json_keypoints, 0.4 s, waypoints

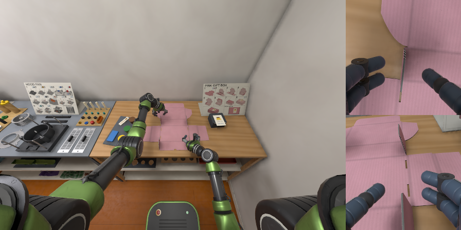R 556 -127 110, 86 1 -50, 2 -100 0, 44, tips 0 -31 146, 12 30 147, -12 30 147. L 772 108 114, 27 1 -96, 4 -100 0, 45, tips 0 32 145, 12 -30 146, -12 -30 146. Base. Head 0 48. Camera 112 0 838, 67 0 -74, 0 -100 0
{"right": {"points": [452.1, -128.1, 170.3, 555.3, -94.4, 109.9, 556.3, -158.8, 110.1], "thumb": [0.0, -31.5, 145.6], "index": [11.5, 30.0, 147.1], "middle": [-11.5, 30.0, 147.1]}, "left": {"points": [739.3, 106.8, 229.2, 773.4, 75.8, 113.8, 771.0, 140.8, 113.9], "thumb": [0.0, 31.8, 145.2], "index": [11.5, -30.3, 146.4], "middle": [-11.5, -30.3, 146.4]}, "base": [0.0, 0.0, 0.000], "head": [0.001, 0.837]}

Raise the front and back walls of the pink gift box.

{"right": {"points": [441.6, -127.7, 162.1, 546.9, -93.9, 105.4, 547.9, -158.6, 105.6], "thumb": [0.0, -31.7, 145.6], "index": [11.5, 30.4, 147.2], "middle": [-11.5, 30.4, 147.2]}, "left": {"points": [740.8, 106.5, 228.8, 774.8, 74.6, 113.5, 773.4, 140.4, 113.6], "thumb": [0.0, 32.1, 145.2], "index": [11.5, -31.0, 146.7], "middle": [-11.5, -31.0, 146.7]}, "base": [0.2, -0.1, 0.000], "head": [0.003, 0.838]}
